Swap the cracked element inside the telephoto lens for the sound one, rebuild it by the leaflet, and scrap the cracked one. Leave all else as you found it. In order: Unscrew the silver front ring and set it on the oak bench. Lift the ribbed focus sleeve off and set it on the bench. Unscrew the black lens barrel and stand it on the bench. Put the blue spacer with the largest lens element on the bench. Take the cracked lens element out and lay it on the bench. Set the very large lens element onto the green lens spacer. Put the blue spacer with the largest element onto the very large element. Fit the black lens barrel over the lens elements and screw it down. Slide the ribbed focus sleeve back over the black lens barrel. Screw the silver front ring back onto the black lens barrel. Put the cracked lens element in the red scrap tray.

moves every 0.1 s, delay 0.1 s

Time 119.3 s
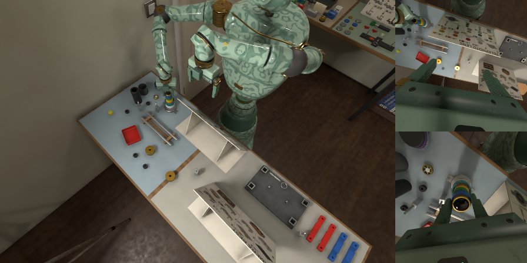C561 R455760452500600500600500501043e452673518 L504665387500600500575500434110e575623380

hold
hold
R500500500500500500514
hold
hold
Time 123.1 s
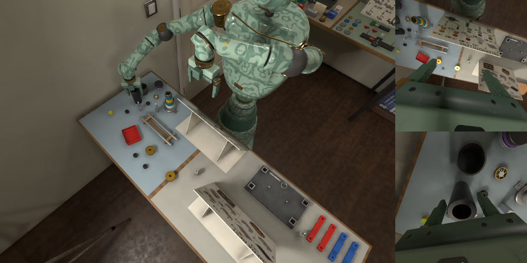C561 R401773464500600500600500509072e455686502 L504665388500600500575500434110e575623380

R500499500500500500460
R500499500500500500490
R500499500500500500490
R501499500500500500490
hold
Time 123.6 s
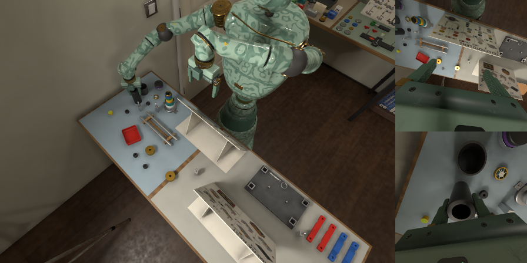C561 R401773464500600500600500510051e455686501 L504665388500600500575500434110e575623380

hold
hold
hold
R500489500
R501478500
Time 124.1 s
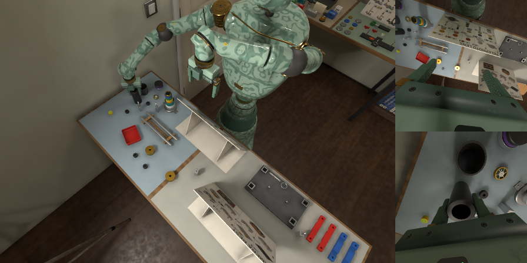C561 R401773463500600500600500510051e455686502 L504665388500600500575500434110e575623380

R504467500
R510461499e493472524
R520460496e495471527
R531464494e498475528
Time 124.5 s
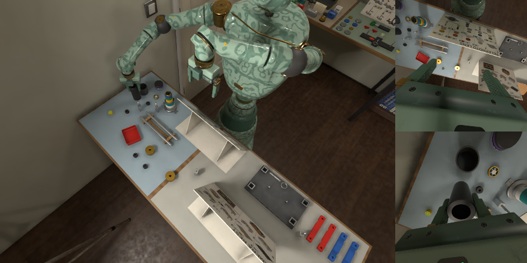C561 R403760463499600500600501510051e452678509 L504665388500600500575500434110e575623380

R539467492
R544470492
R546471491
R547471491500500498500
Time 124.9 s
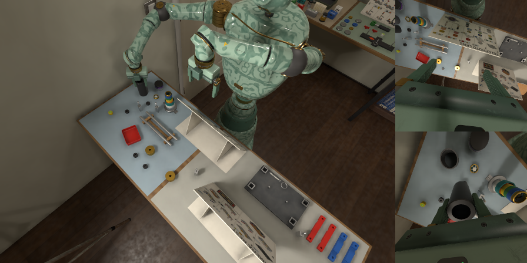C561 R417746460499600500600501510051e452668521 L504665388500600500575500434110e575623380

R547471490
R546472490
R546472490
R545474491
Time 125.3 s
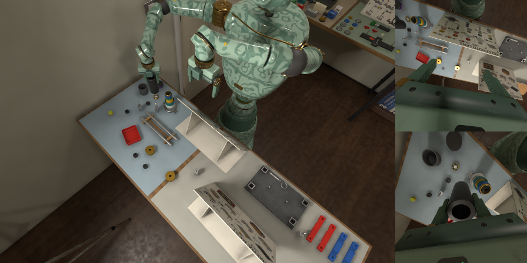C561 R437734456499600500600501510051e453664526 L504665388500600500575500434110e575623380

R539487493e499491494
R530502494
R518513496
R508518499
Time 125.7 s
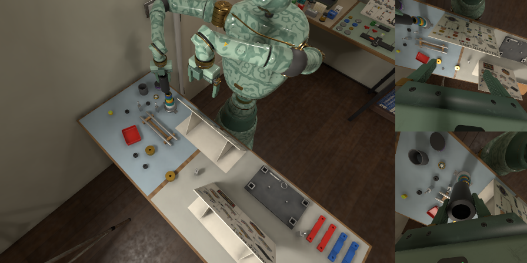C561 R453729452499600500600501509051e453660525 L504665388500600500575500434110e575623380

R503513500
hold
hold
hold
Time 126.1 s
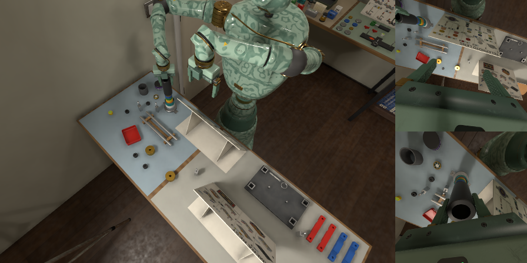C561 R455734452500600500600500510051e452662523 L504665388500600500575500434110e575623380

R500507501
R500515501
R501520501
R501521500
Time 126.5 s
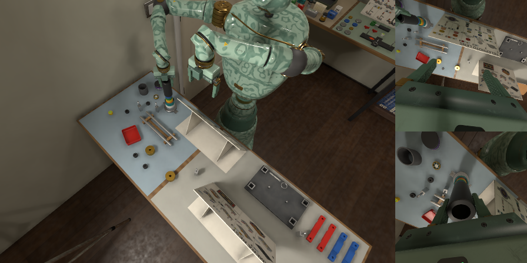C561 R455738452500600500600500510051e452664523 L504665388500600500575500434110e575623380

R501522500
R500522501
R500522501
R500522501
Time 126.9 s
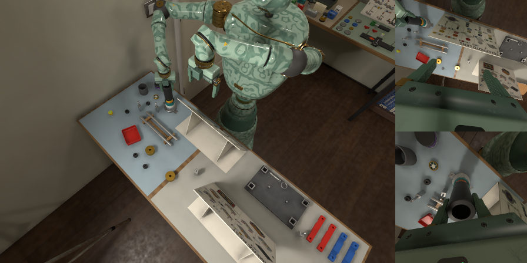C561 R455749452500600500600500510051e452668521 L504665387500600500575500434110e575623380

R501522501
R501521501
R500527502
R499528503
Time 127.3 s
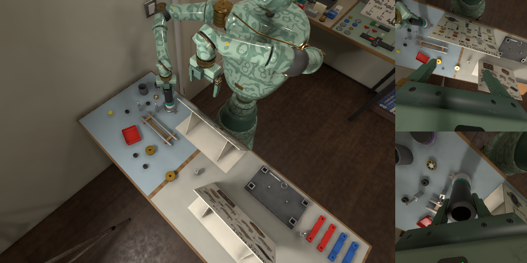C561 R455755451497600499600503510051e452671519 L505665388500600500575500434110e575623380

R500525503
R500523504
R500520504
hold
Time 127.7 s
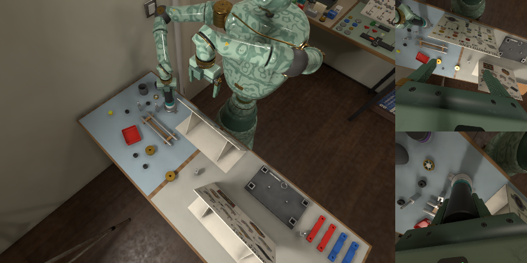C561 R455760451498600499599502510051e452674518 L505665388500600500575500434110e575623380

R500513503
hold
R500511503
R500507503
R501503502500500498500
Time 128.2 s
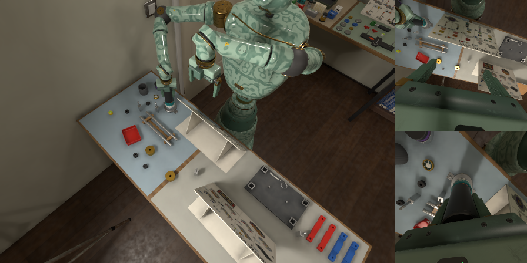C561 R455761451498600499599502510051e452674518 L505665388500600500575500434110e575623380

R501499502
R501496501499500499500
hold
R501496500
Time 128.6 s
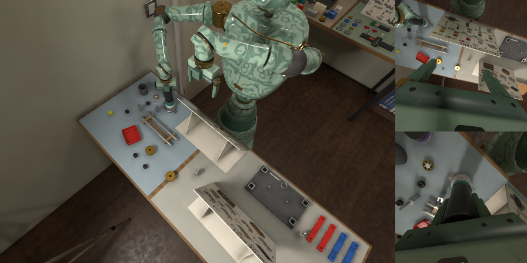C561 R455760452499600497600501510051e452674519 L504665388500600500575500434110e575623380

hold
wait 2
R501499500
R502500499
R501502499
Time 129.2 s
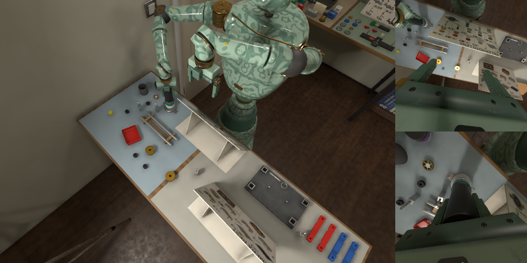C561 R455759452499600497600501510051e452673519 L504665388500600500575500434110e575623380

R501505500
R501507500
R501508500
R500509500
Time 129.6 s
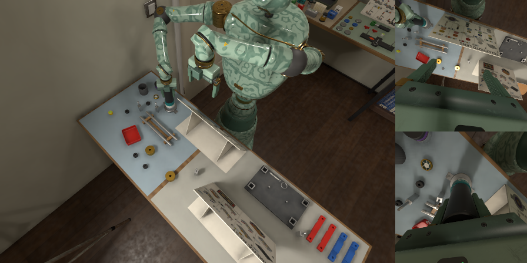C561 R455762451499600497600501510051e452674519 L504665388500600500575500434110e575623380

R500510501
R501506501
hold
hold
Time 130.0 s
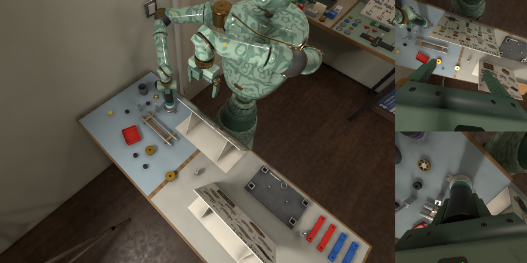C561 R455765451499600497600501510051e452676518 L504665388500600500575500434110e575623380

R500503500
R500508500
R500510500e501503495
R501509501e501503496
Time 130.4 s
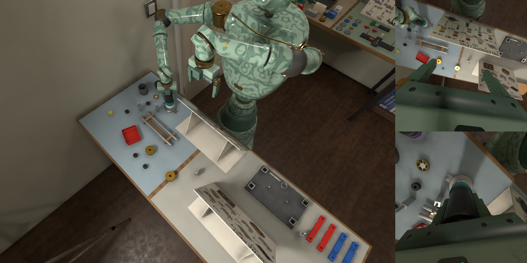C561 R455768451500600498600501510051e452677517 L504665388500600500575500434110e575623380

R501505501500500500500e500501497
R501502501
hold
hold
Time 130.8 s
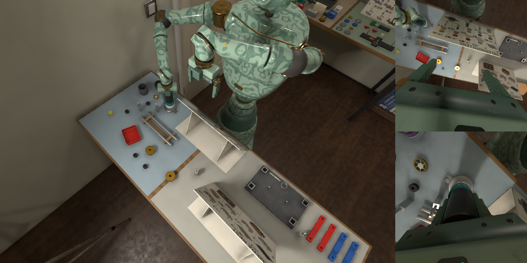C561 R455770451500600497599501510051e453678516 L504665387500600500575500434110e575623380

R500499500500500500515
hold
hold
hold
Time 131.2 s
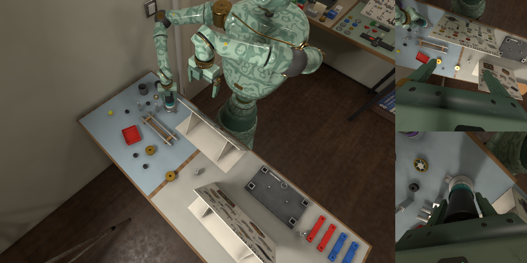C561 R455770451500600497599501510066e453678516 L504665388500600500575500434110e575623380

R501499501
R501493501501500500500
R500487501
R500484501502500500500
R500485501
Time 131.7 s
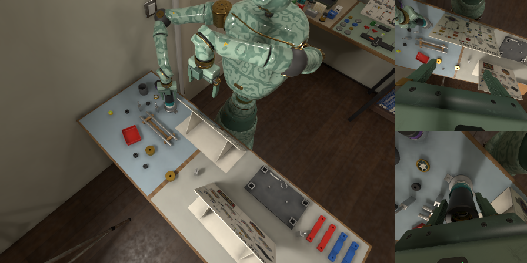C561 R455766452500600498600500510066e452676516 L504665388500600500575500434110e575623380

R500490500
hold
hold
hold
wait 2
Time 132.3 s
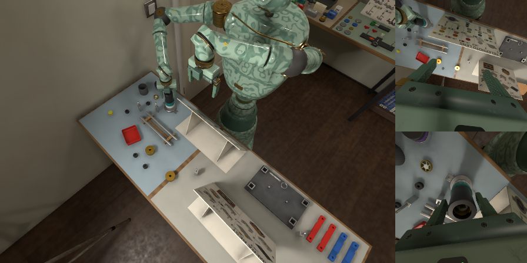C561 R455763452500600500599500510066e452674517 L504665388500600500575500434110e575623380

R501500500500500500460
R501500500500500500460
R501500500500500500460
R500500500500500499490
R500500500500500499490
R500501500500500500490
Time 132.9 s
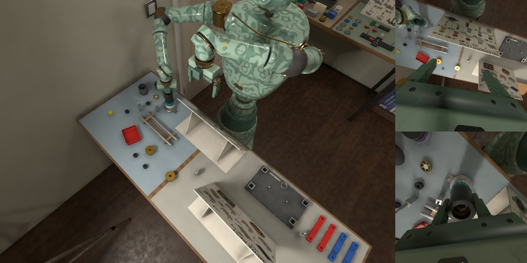C561 R455763452499600500599501510051e452675517 L504665388500600500575500434110e575623380

hold
hold
R500502500500513499500
R500502500501527499500
R500502500501539499500
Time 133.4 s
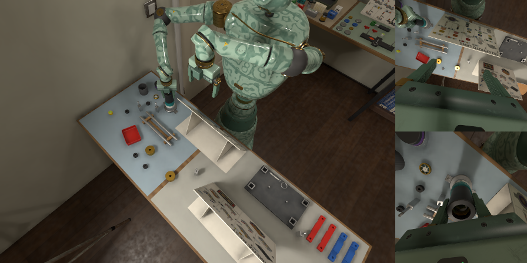C561 R455763452499600500600501497051e452675517 L504665388500600500575500434110e575623380

R500502500501549499500
R500502500501554499500
R500502500501554499500e499495497
R499502500501554499500
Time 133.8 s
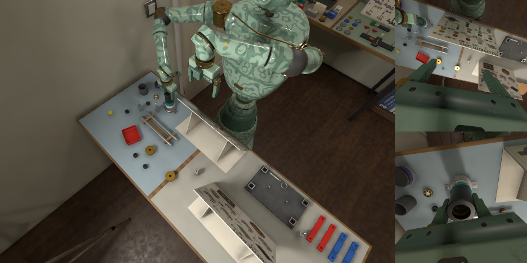C561 R456763452499600500574500432051e452674517 L504665388500600500575500434110e575623380

R499502501501555499500
R499502501501555499500
R499502501501555499500
R499502501501555499500
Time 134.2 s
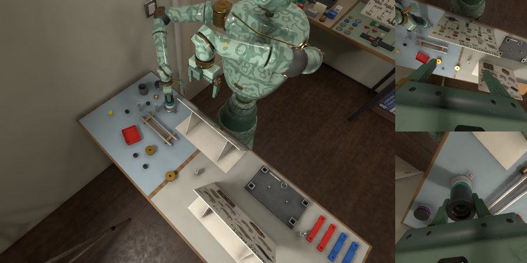C561 R456763451499600500502500400051e452673516 L504665387500600500575500434110e575623380

R499502501501553499500
R499502502501544499500
R499502502501533499500
R499502502501519499500
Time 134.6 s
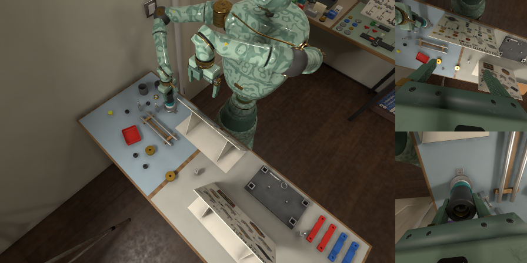C561 R456763451499600499438499422051e452673516 L504665387500600500575500434110e575623380

hold
R499502502501502499500
hold
hold
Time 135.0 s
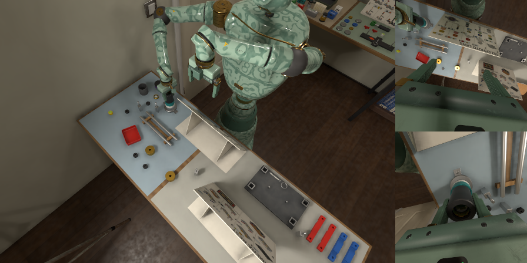C561 R456763451499600499429499429051e452673515 L504665387500600500575500434110e575623380

R499502502501500499510
hold
hold
hold
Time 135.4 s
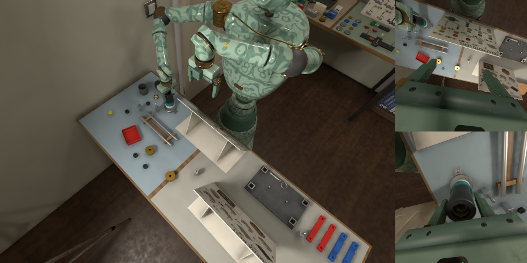C561 R455764452500600500429500429061e452673515 L504665388500600500575500434110e575623380

R501499500500498500500
R501499500500488500500e500498499
R501499501500475500500
R500499500499460500500
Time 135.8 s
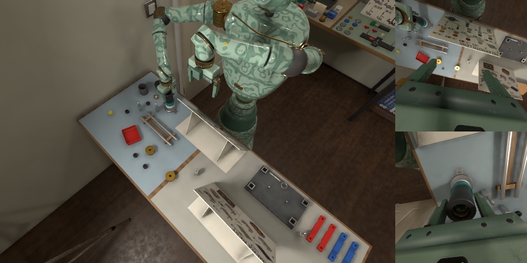C561 R455764452500600500439500421061e452673515 L504665388500600500575500434110e575623380

R500500500499450500500
R500500501499446500500
R501500501500445500500e500500500
R501499500500445500500
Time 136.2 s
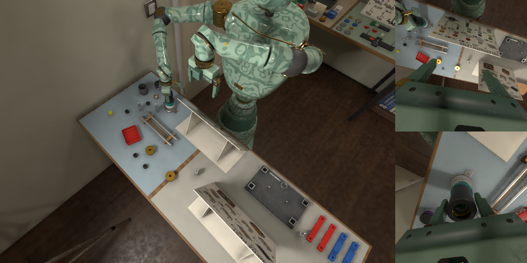C561 R455764452500600500507500400061e452674516 L504665388500600500575500434110e575623380

R500499499499445500500
R500500500499445500500
R500500501500445500500
R501499501500445500500e500500499
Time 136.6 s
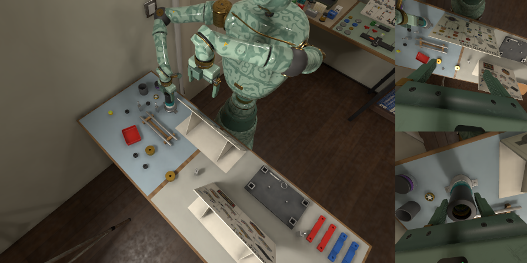C561 R455764452500600500578500438061e452674516 L504665388500600500575500434110e575623380

R501499500499445500500
R500500500499445500500
R500500500500446500500
R500499500500446500500
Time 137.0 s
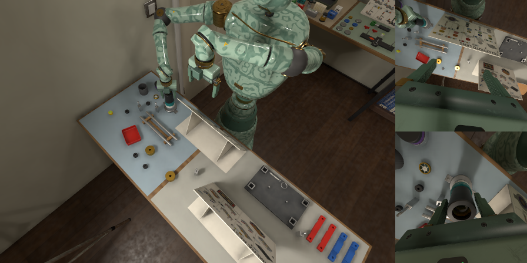C561 R455764452500600500599500515061e452675517 L504665388500600500575500434110e575623380

R501499500499445500500e500500501
R501500501499445500500
R500500500499445500500
R500500500500445500500
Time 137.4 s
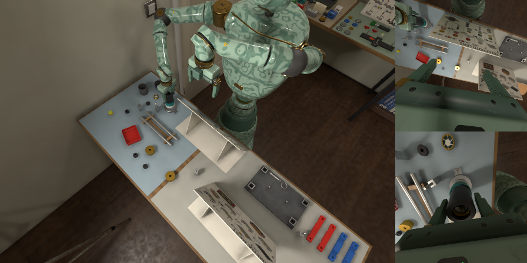C561 R456764452500600500557500582061e452675517 L504665388500600500575500434110e575623380

R500500501500445500500
R500499500499445500500e500500501
R500499500499445500500
R501499500499445500500
